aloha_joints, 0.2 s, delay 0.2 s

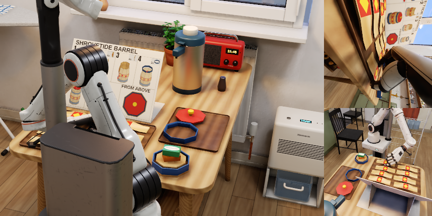R joints -71 28 112 -86 92 50, 389 310 776, 14 -76 -64, 99 16 2, 38, tips 21 25 177, 21 108 178, 9 62 105, -14 57 94, -30 55 85. Torso joints 361. Base. Camera -910 -501 1772, 81 36 -47, 42 -91 4
[-1.233, 0.483, 1.953, -1.499, 1.608, 0.879, 0.28, 0.021, 0.025, 0.177, 0.021, 0.108, 0.178, 0.009, 0.062, 0.105, -0.014, 0.057, 0.094, -0.030, 0.055, 0.085, 0.361, 0.000, 0.000, 0.000]

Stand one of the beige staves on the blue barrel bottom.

[-1.234, 0.484, 1.954, -1.499, 1.606, 0.882, 0.23, 0.021, 0.031, 0.177, 0.021, 0.102, 0.178, 0.009, 0.062, 0.105, -0.014, 0.057, 0.094, -0.030, 0.055, 0.085, 0.361, 0.000, 0.000, 0.000]
